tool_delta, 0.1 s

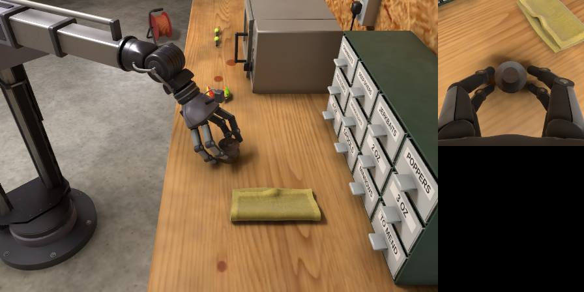R 18 583 690, 57 77 -29, -46 0 -89, 55, tips 18 -35 147, 18 36 146, -18 39 146, -18 -40 147. Camera 608, 0 64 77, 100 0 0

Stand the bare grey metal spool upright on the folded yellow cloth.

R500500501500500500479t500512500i500488500m500488500r500512500
